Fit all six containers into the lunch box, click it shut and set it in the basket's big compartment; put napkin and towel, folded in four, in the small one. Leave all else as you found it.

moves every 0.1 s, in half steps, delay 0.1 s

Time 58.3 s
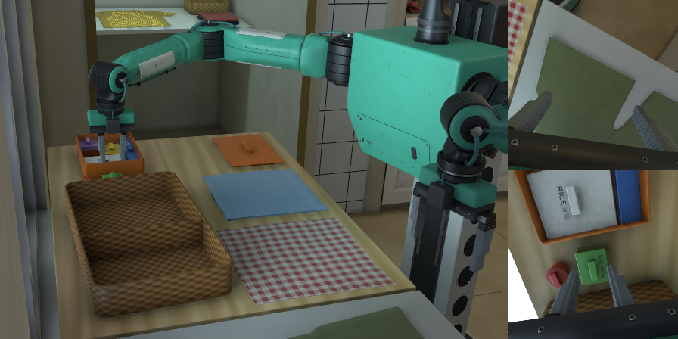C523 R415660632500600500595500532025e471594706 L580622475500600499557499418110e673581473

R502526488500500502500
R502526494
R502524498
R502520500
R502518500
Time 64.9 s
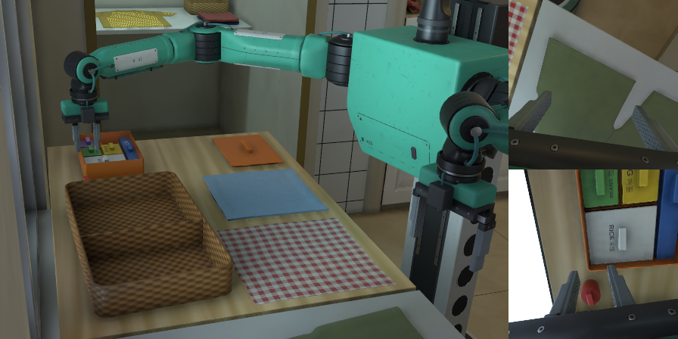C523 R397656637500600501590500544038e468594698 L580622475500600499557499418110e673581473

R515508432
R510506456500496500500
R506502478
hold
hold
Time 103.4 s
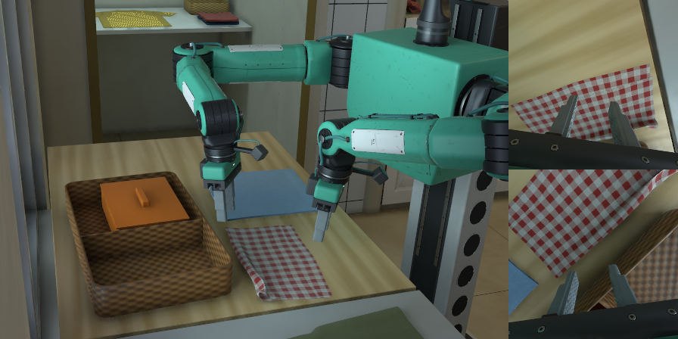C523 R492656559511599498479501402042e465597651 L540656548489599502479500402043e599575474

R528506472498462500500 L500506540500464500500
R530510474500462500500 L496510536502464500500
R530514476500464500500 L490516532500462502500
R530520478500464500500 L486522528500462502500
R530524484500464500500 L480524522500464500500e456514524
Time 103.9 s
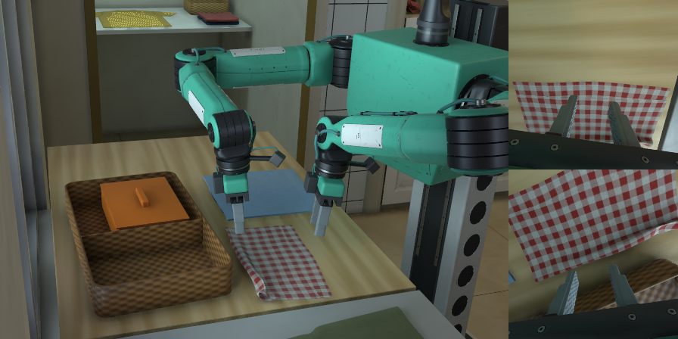C523 R500660552512599502515500401042e467599640 L538660557487599498515500401043e586577480

R526522486500468500500 L480524516500468500500
R514512492500482500500 L488514510500482500500
hold
R502498502 L502498502
hold
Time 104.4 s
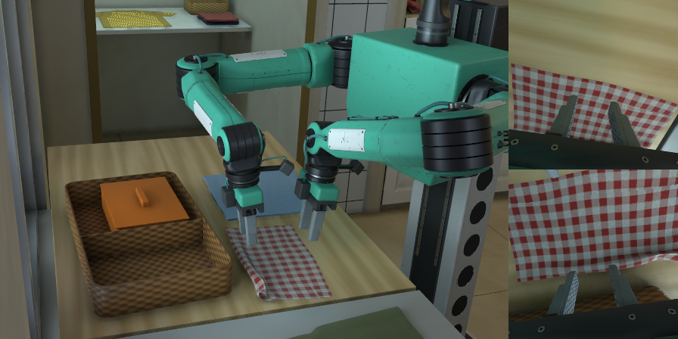C523 R504663549512599504530500404042e469601636 L535663559488599496530500404043e581579483

R502502502 L502500502
R500514500500502500500 L506512496500502500500
R500528496500504500500 L508526492500504500500
R500538496498504502500 L510534490502504498500
R500540496498504504500 L510536490502504498500
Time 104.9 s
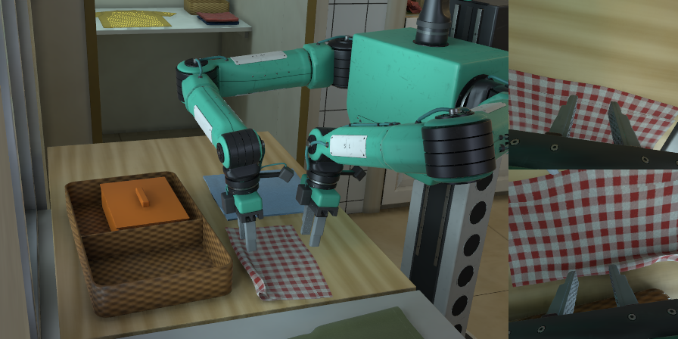C523 R504669549512599503528500404042e469604635 L536668558489599497527500404043e582582481

R502536500 L506532494
R502528500 L502526500
R500520500 L502522502
R502516502 L502516502e494506504
L500506500
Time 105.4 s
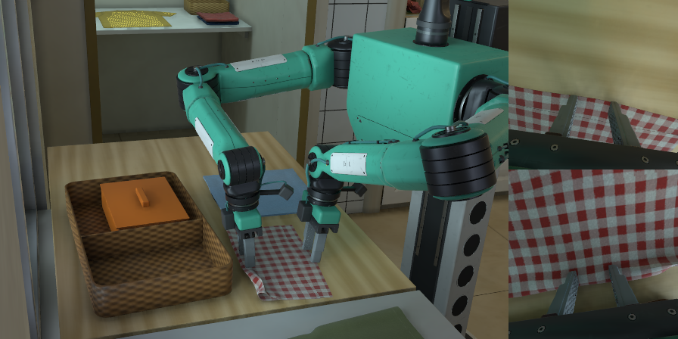C523 R503677548510599503526500404042e470608635 L537676557489599498526501404043e582587481

R502500502 L500500500
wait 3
R502502502 L502502502
hold
R502504502 L500504502500500500497
L500504500500500500496
R502506502
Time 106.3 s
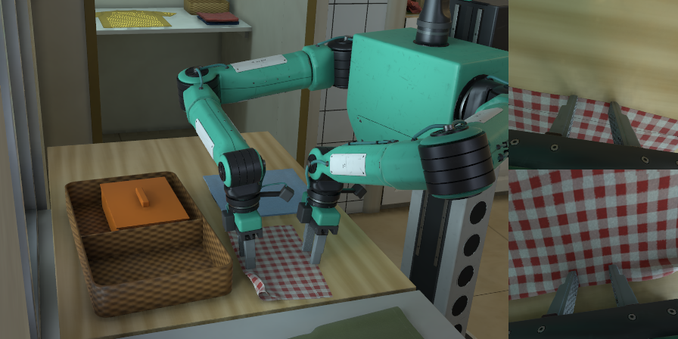C523 R504677548510599503526500404042e470608635 L537676557489599497526500404039e581587481

L502504502500500500503
hold
R502504502500500500490 L502504500500500500492
R502504502500500500490
R502506500500500498494 L502504500500500498490
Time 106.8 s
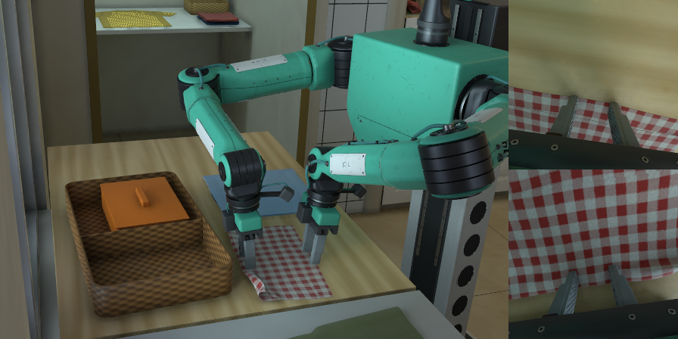C523 R504677549510599503526500404032e470608635 L537676557489599497526500404034e581587481

hold
R502504502500500500492 L500504502500500500490
R502504502500498500500 L500504502500498500490
R502506502500498500493 L502504500500498500495
hold
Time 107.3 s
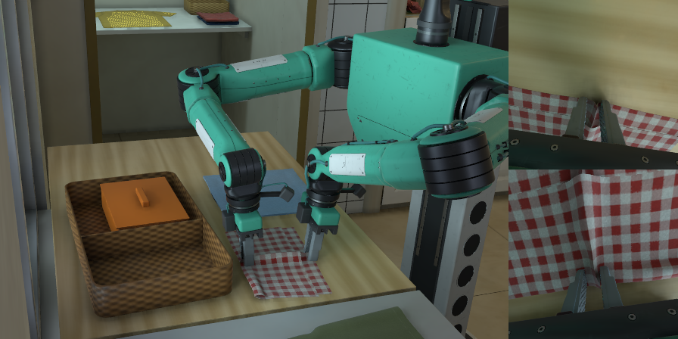C523 R504677548510599503527500404012e470608635 L537676557490599497527500404013e581587481

R500504502500500500494 L502504500500500500493
R500504502500498498494 L502506500500500500493
L502506502500498500495
R502506502 L502504502
hold
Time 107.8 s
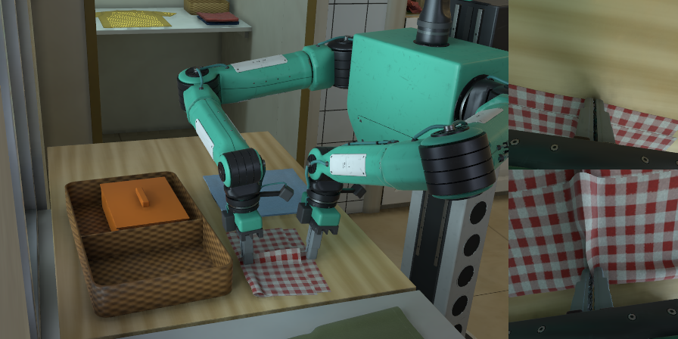C523 R504677548511599503528500404004e470609635 L537676557489599497528500404002e581587481

hold
R500490502 L502488502
R500472502 L502472502
R502454502 L500456502
R504444502 L502444502
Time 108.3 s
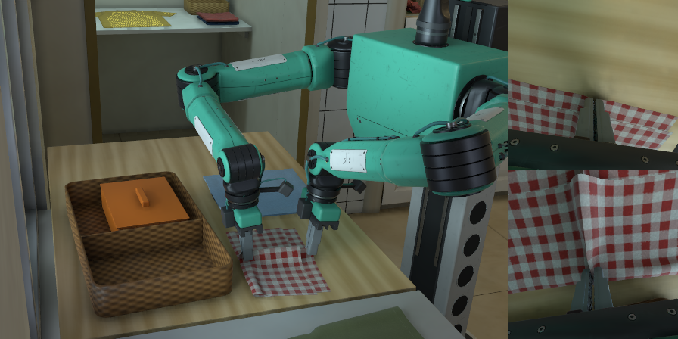C523 R504672549511599503528500404004e469606635 L537671557490599497528500404002e582584481

R502430500 L502428500
R500418502 L500416502e518446500
R500408502 L500410502e518442504
R502408502 L500410502e522450500
R502408502 L500410502e522454502
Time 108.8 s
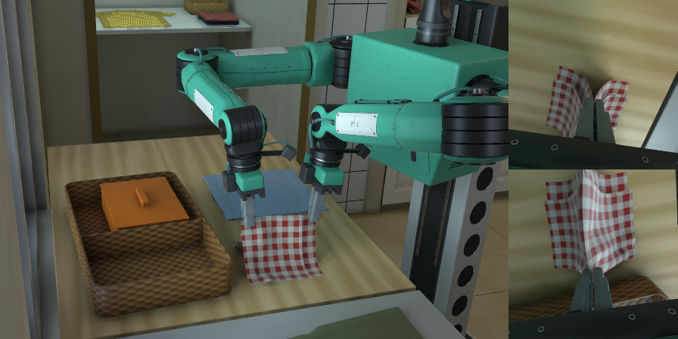C523 R504649549511599503528500404004e468594636 L537648557489599497528500404002e588570481

R502412502 L500410500e524456502
R502410500 L500408500e524456504
R502412500 L500414502e522460504
R502426502 L502428502e516470504
R502448502 L502448502e512480502
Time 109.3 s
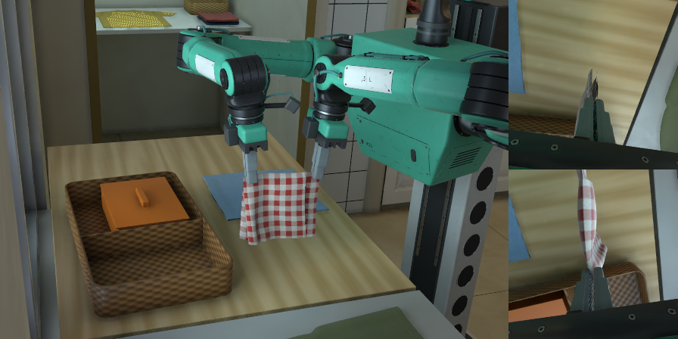C523 R504626549511599503528500404004e470582635 L537625557490599497528500404002e594558482

R500474502 L500472502
R500490502
hold
hold
hold
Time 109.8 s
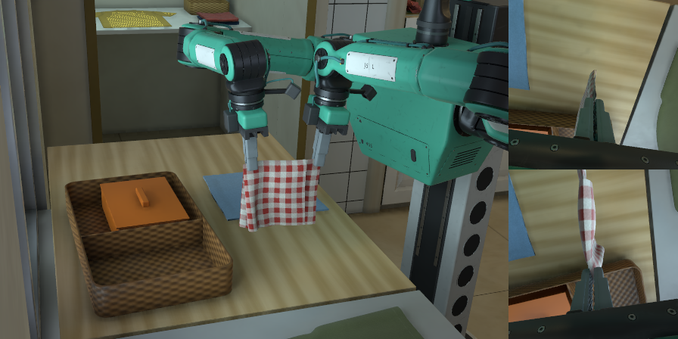C523 R503623548511599503528500404004e470581635 L537622557490599497528500404002e595556482

B502499498
B510495488
B522490473
B533485461
B537482456
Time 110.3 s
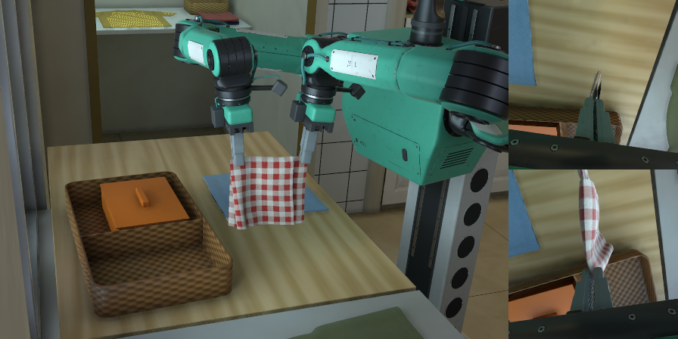C523 R489623555511599502521500402004e461581644 L523622561489599498521500402002e575556482

B535483459
B525488469
B511495485
hold
hold
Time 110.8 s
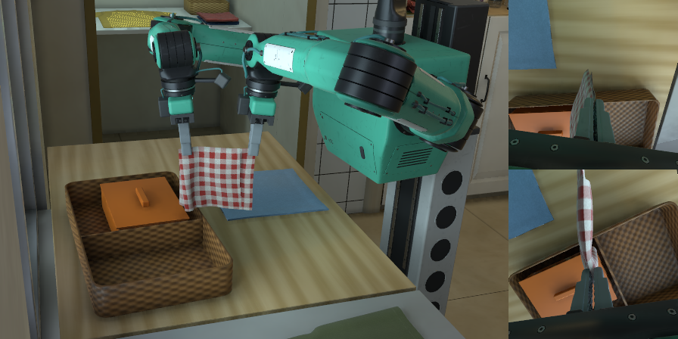C523 R471623566511599501512499401004e452581656 L505622568490599498512500401002e550556485

hold
hold
R496502502500500500500
hold
hold
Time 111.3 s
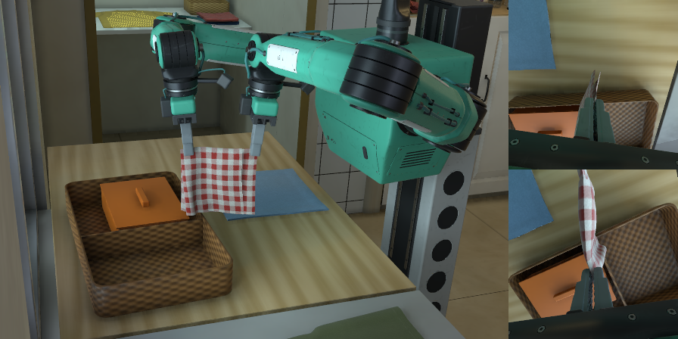C523 R471623565511599501512500401004e452581656 L505622568490599499512500401002e550556485

hold
hold
hold
hold
R498498498500514500500 L500498480500516500500
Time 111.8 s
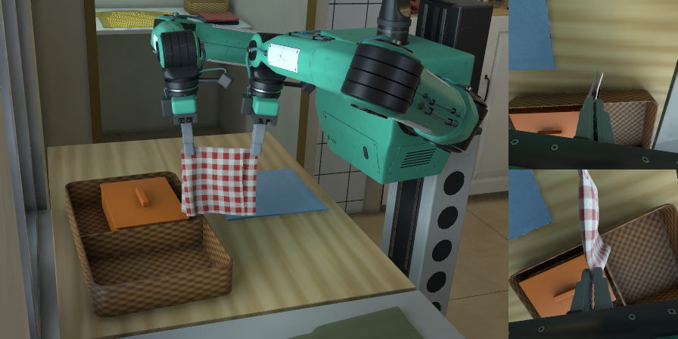C523 R471623565511599501512500401004e452581656 L505622568490599499512500401002e550556485

R494498496500530500500 L496498460500530500500
R494498492500536500500 L492500450500536500500
R496498492500538500500 L490500448500538500500
R496498494498538500500 L488498448500538502500
R498498494498538500500 L486500450498538502500
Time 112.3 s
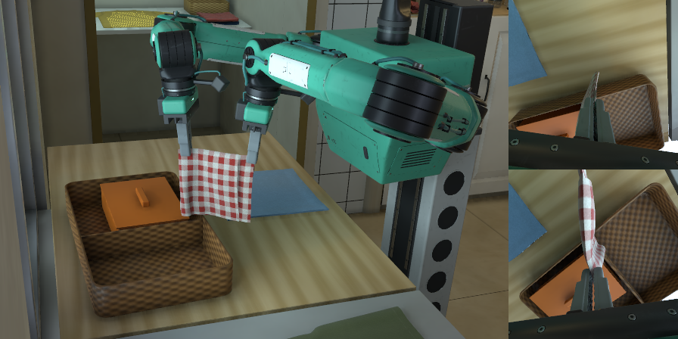C523 R469623563511599498479500402004e452580656 L502622554490599503479501402002e560564475

R500498494500538500500 L484500452498538500500
R500498494500538500500 L484498452500536500500e526520482
R502500492500538500500 L482498450500538500500e524518484
R504498492500538500500 L480498452498538502500e520522484
R506498490498538500500 L480500454498538502500e514522488
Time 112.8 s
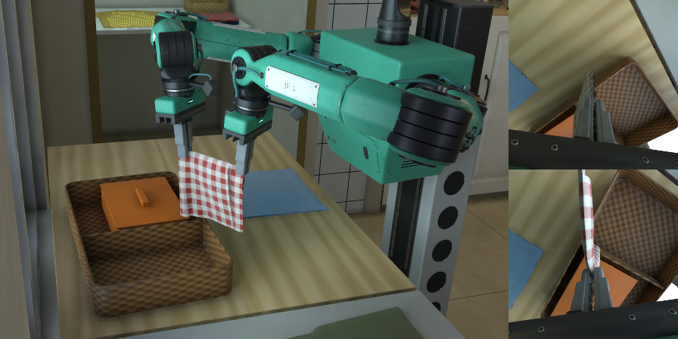C523 R469623560509599494445500416004e452578656 L497622540491599506446500416002e567570470

R506498488498536500500 L478500456500538500500e510516492
R508498488500536502500 L476498456500538500500
R508498488500538502500 L476498456498538500500
R510498486500538500500 L476498458498538502500
R510498486498538498500 L474498460500536502500
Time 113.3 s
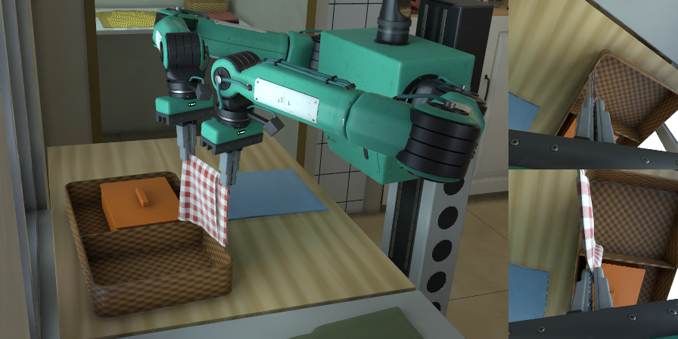C523 R471623556506599492419500441004e453576653 L490622528494599509419500441002e569575468

R510498484498536500500 L474498464500536500500
R510498486500530500500e506486484 L478498470498532500500
R506498494500518500500 L488498482498518502500
L496498496500506502500
R502498504
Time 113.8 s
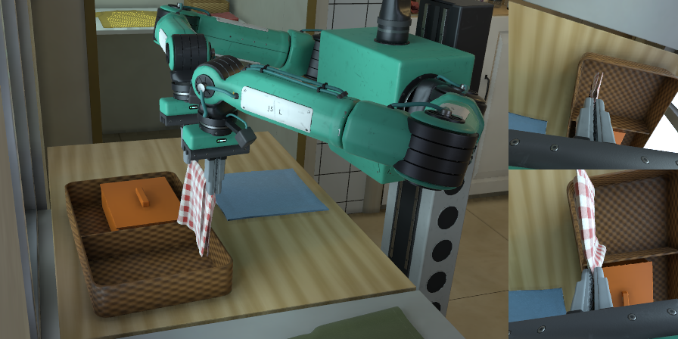C523 R473623553504599490408500460004e454574650 L485622521495599510408500461002e568577468

hold
hold
hold
hold
hold
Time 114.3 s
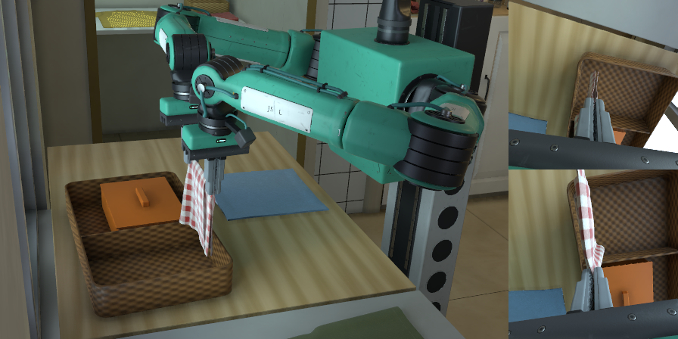C523 R473623553504599490408500460004e454574650 L485622521495599510408500461002e568577468

hold
hold
hold
hold
hold
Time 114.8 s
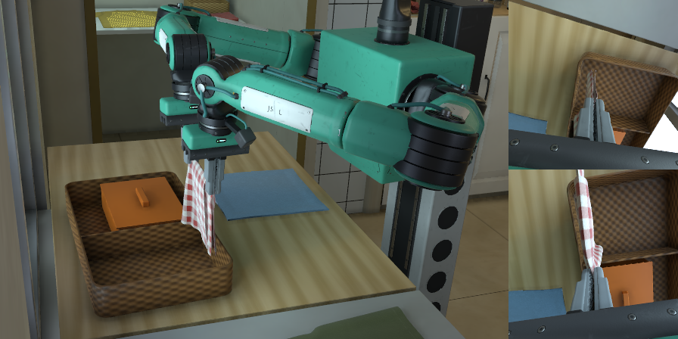C523 R473623553504599490408500460004e454574650 L485622521495599510408500461002e568577468

hold
hold
hold
hold
hold
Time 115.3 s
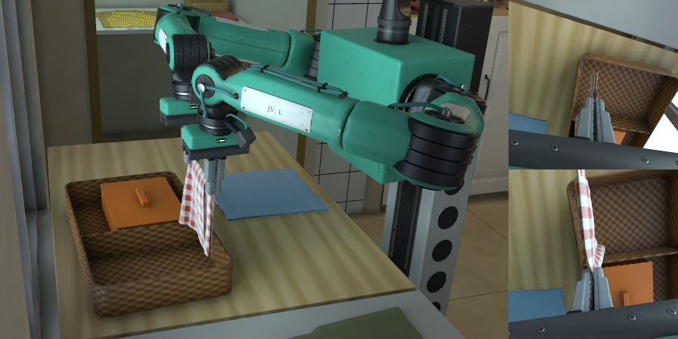C523 R473623553504599490408500460004e454574650 L485622521495599510408500461002e568577468

hold
hold
hold
hold
hold
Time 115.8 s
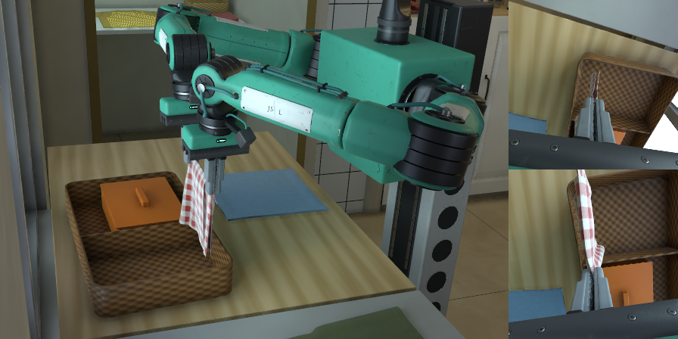C523 R473623553504599490408500460004e454574650 L485622521495599510408500461002e568577468

hold
hold
hold
hold
hold
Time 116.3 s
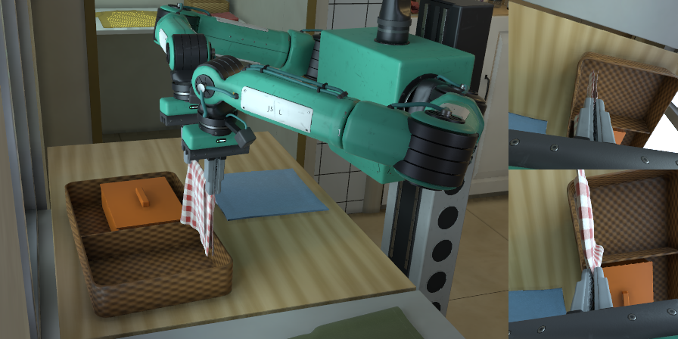C523 R473623553504599490408500460004e454574650 L485622521495599510408500461002e568577468

hold
hold
hold
hold
R500518504 L500518504
R498542506 L498540506
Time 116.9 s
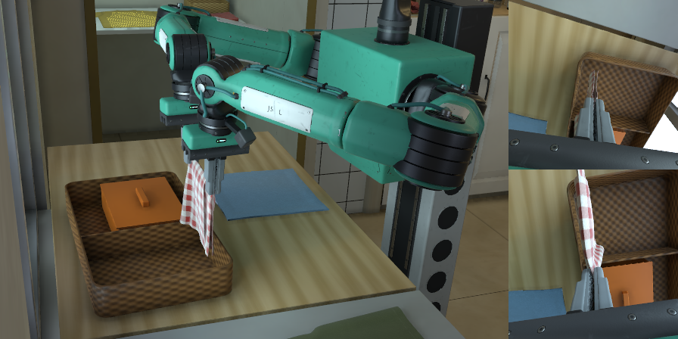C523 R473624553504599490408500460004e454575650 L485623521495599510408500461002e568578468

R496558508 L498558506e492520500
R494564508 L496566506
R490564504 L492564504498500500500
R484560500 L486558498
R472548494 L474548492
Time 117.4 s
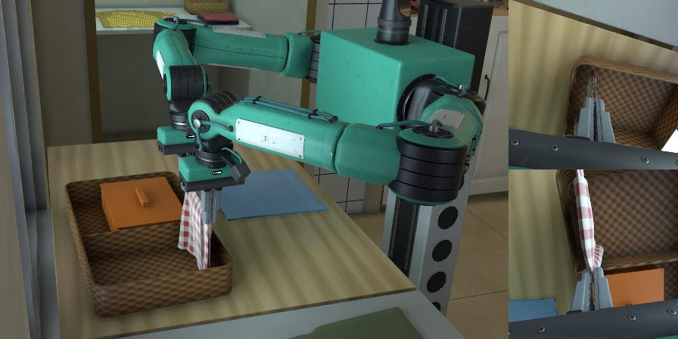C523 R470642553504599490408500460004e452584651 L483641521496599510408500460002e566584468

R462534488 L464534488
R452522484 L454522482
R448520482 L448520480e462506518
R448524482 L446524479
R450532484 L450530482
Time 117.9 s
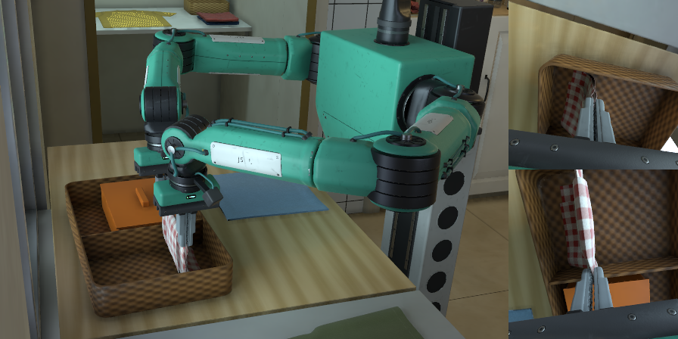C523 R457650548505599490408500460004e453590647 L470649517496599510408500461002e557588472

R452538484 L454538482
R456544486 L456544482
R456546486 L458546484
R456544486 L460546484
R462538488 L464540486
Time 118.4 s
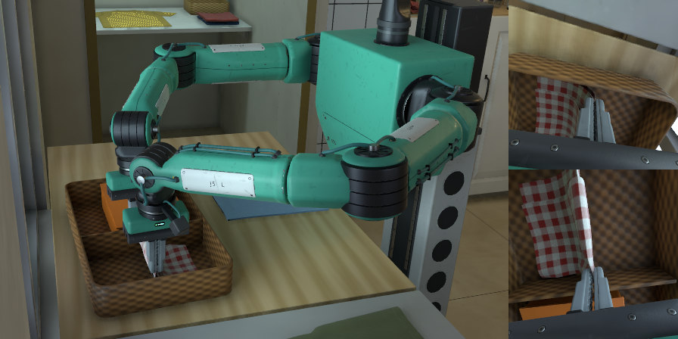C523 R445662543505599490408500460004e454597641 L457661512496599510408500461002e548595476

R466534490 L468532488e468516522
R470530492 L472528488
R472528492 L472526488
R474524492 L476524490
R478520494 L480520492
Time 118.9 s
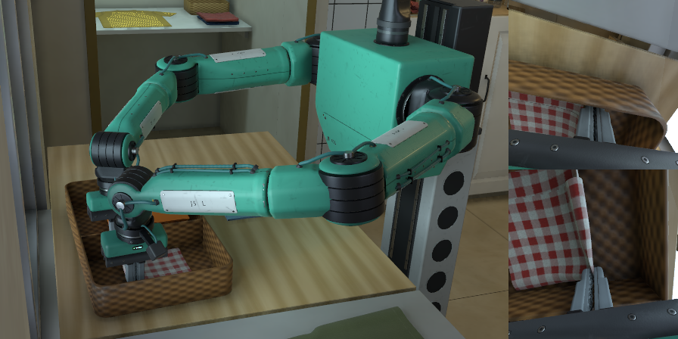C523 R436671540505599490408500460004e457603636 L448670508496599510408500461002e541600481

R488510500 L488512494
hold
hold
hold
R500496502502500500513 L502496500498500500515
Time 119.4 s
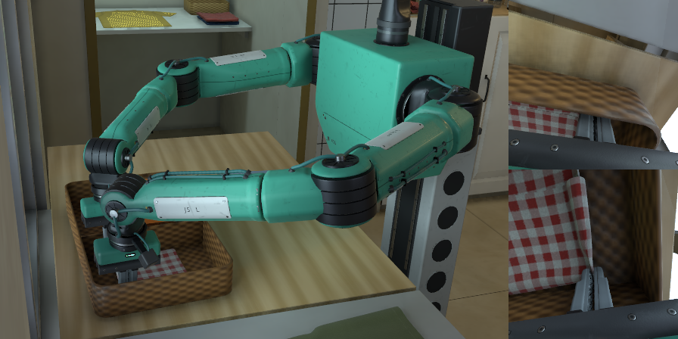C523 R435673539504599490408500460004e457604635 L447672508496599510408500460002e540601482

hold
L502496502500500500500
hold
R500498502 L500498502
R488498496 L486498496
R476498492 L472496490
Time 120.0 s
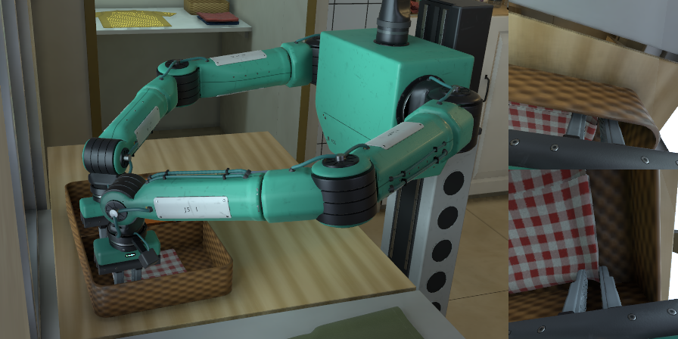C523 R434673539505599491408500460017e458604633 L446672507496599510408500460017e539601483

R478492492 L476484492
R486482496 L488466498
R494458500498500502500 L498436502e494470504
R500438504 L504410504
R504422506 L506396504
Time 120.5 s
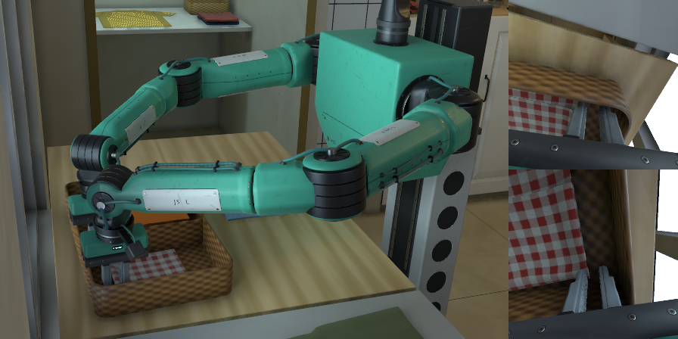C523 R429667537504599490408500460017e459600631 L442662505496599510408500460017e537595485

R506412504 L504400502e498452504
R506410502 L502418502
R504416502 L500442504
R502436502 L500472504
R500456502
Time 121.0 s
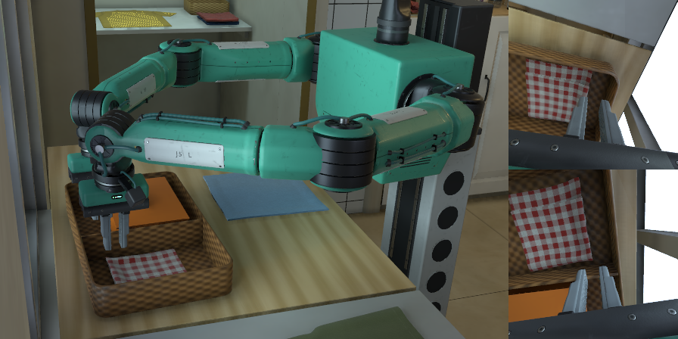C523 R430645538504599490408499460017e458589632 L442641506495599510408500460017e538586485

R500478502
R502492502 L502498500
hold
hold
B499500499
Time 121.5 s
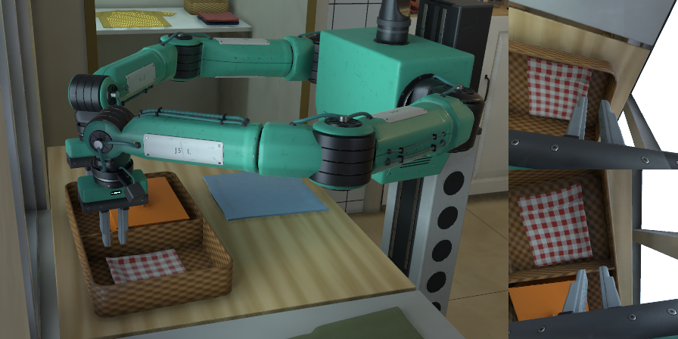C523 R430641537504599490408500460017e458587632 L442641506496599510408500460017e538586485

B492499490
B479499474
B465499458
B454499446
B449498439
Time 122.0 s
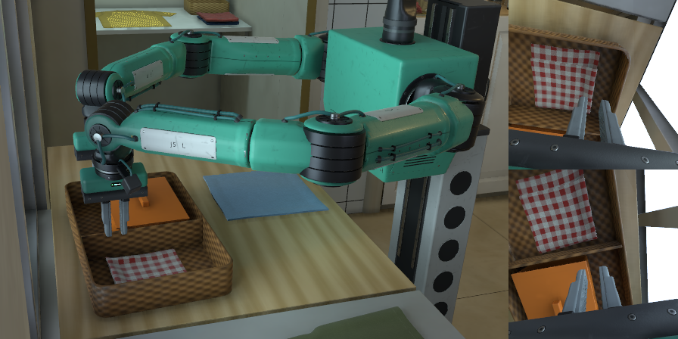C523 R432641558503599490405500469017e473587655 L441641525497599510405500469017e535586498

B449499438
B453499443
B462499454
B475499469
B489499486
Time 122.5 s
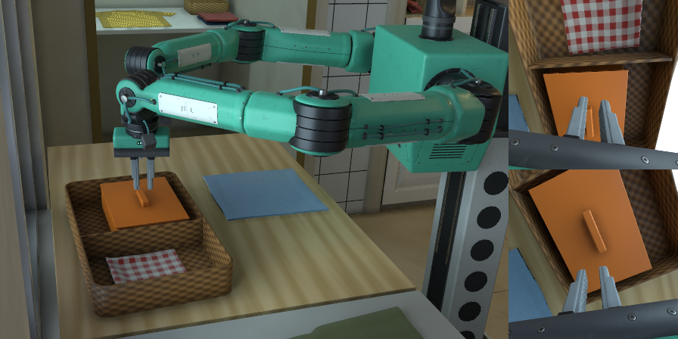C523 R445640603501599489401500489017e501588685 L448640568499599510401500489017e532586521

hold
hold
hold
hold
hold
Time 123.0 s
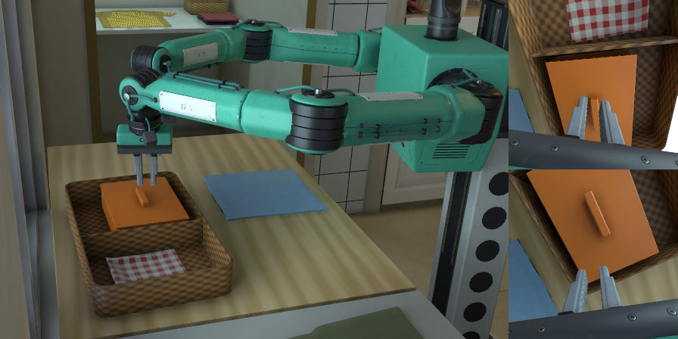C523 R445641605501599489400500490017e502587686 L447641571499599511400500491017e532586521

L502498502
hold
hold
hold
R518500518500498500533 L520500508500498500533
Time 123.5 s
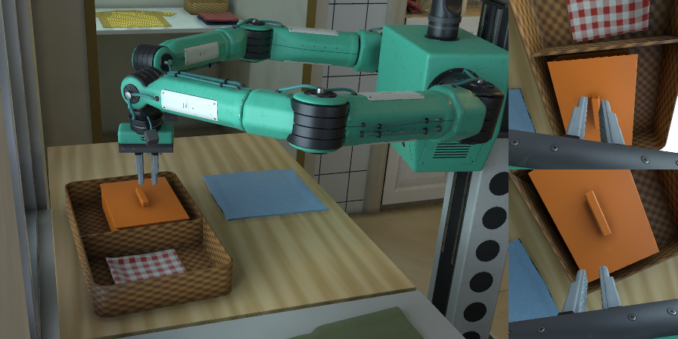C523 R446641605501599489400500490017e502587686 L448641571499599511400500491017e532586521

R534506536 L540506516
R549512556500496500500 L562510529500496500500
R563514569500494500500 L576512537498494500500
R571516575500492500500 L586516541498494500500e522496470
R573516575502492500500 L588516543500492500500
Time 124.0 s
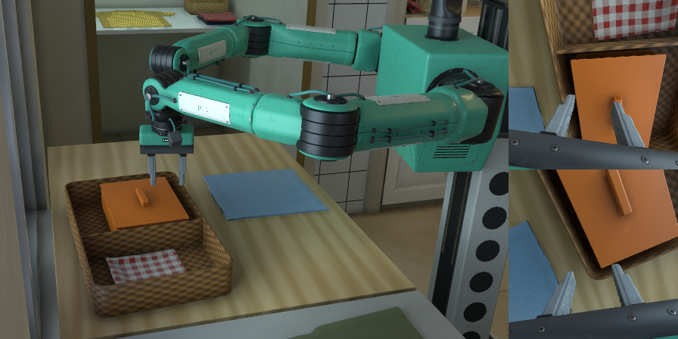C523 R457644618500599489401499486050e502588709 L462644577498600510401499487050e538586512

R573518575502494498500 L590516545500492498500
R573518573502494498500 L590516545498494498500
R573518571504492498500 L590516547496494498500
R573518569504492498500 L592516549496492498500e502496498
R573518567504494500500 L592518551496492498500e498494502
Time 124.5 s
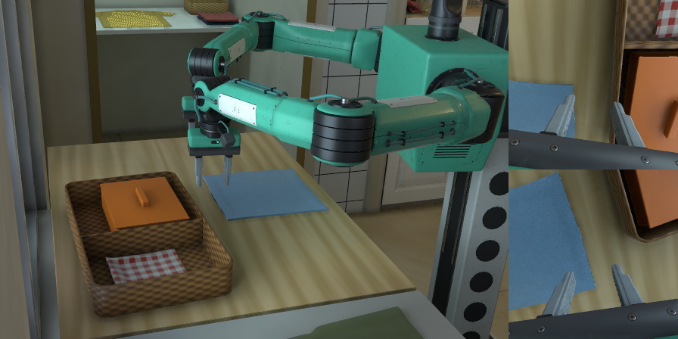C523 R477649637501600492402499479050e508590732 L487649589498600507402499480050e542586508

R571520567506494500500 L590516551496494498500e492496510
R571520565506492500500 L590516553496494498500
R571518561506492500500e529500558 L588516553496494498500
R569516557506494500500 L586516553496494496500
R566516553506494500500 L580516551496494496500
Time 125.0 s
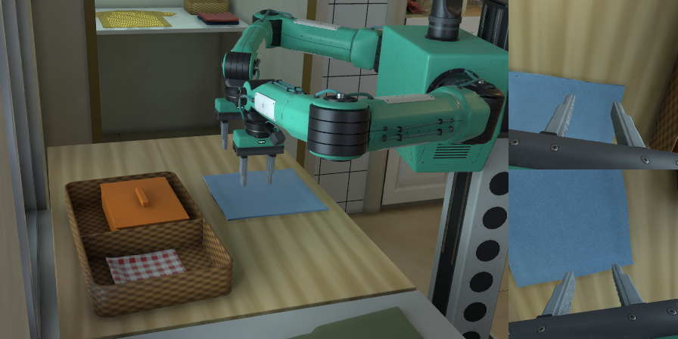C523 R497654655500600496404499473050e516590749 L511654603498600503404499473050e538586513

R552512540506494500500 L562512539496494498500
R534508526 L542506524496496498500
R518502512 L522502512
hold
hold
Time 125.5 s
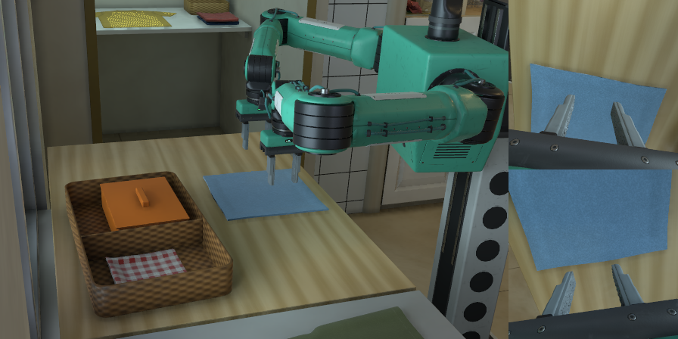C523 R507657663500600499405500470050e519591755 L523657610500600500405500470050e534586519

hold
hold
R502522500 L502520500
R502546500 L502542500500502502500e496520502
R502562498 L502558502e492528510
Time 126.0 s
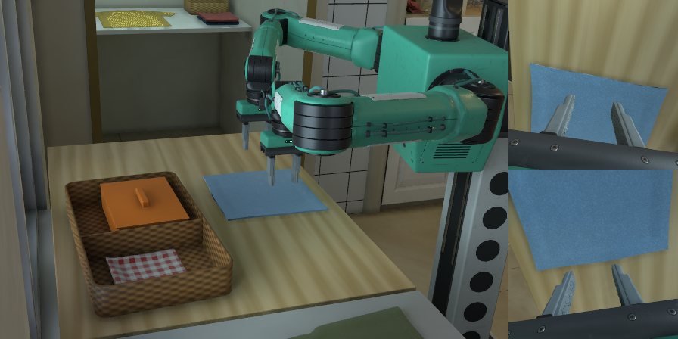C523 R507660663500600500405500470050e519594755 L523660610500600500405500470050e533589519

R502566496502502500500 L502562502500502500500e492536510
R504556496 L502552502e494534508
R504542498 L502540500e496526504
R502528498 L504528500
R502520500 L504520500
